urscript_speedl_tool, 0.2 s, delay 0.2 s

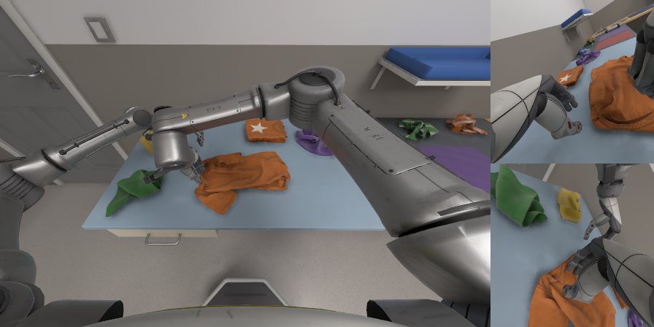R -173 476 362, 26 97 0, -40 10 91, 30, tips 15 28 134, 25 74 136, 6 74 135, -11 74 132. L -217 482 535, 29 96 1, -81 24 -54, 30, tips 15 -27 134, 25 -73 135, 7 -74 136, -11 -74 132. Base. Head 0 48. Camera 1339, 0 75 67, 100 0 0

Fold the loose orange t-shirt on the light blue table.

speedl(in_tool([-0.095, -0.024, -0.009, -0.04, 0.08, 0.04]), a=5) # right
rq_move(180) # right
set_thumb([0.000, 0.000, 0.000]) # right
set_index([0.000, 0.000, 0.000]) # right
set_middle([0.000, 0.000, 0.000]) # right
set_ring([0.000, 0.000, 0.000]) # right
speedl(in_tool([0.002, -0.027, -0.027, -0.10, -0.08, -0.15]), a=5) # left
rq_move(181) # left
set_thumb([0.000, 0.000, 0.000]) # left
set_index([0.000, 0.000, 0.000]) # left
set_middle([0.000, 0.000, 0.000]) # left
set_ring([0.000, 0.000, 0.000]) # left
set_base([0.000, 0.000, 0.00])
set_head([0.00, 0.00])
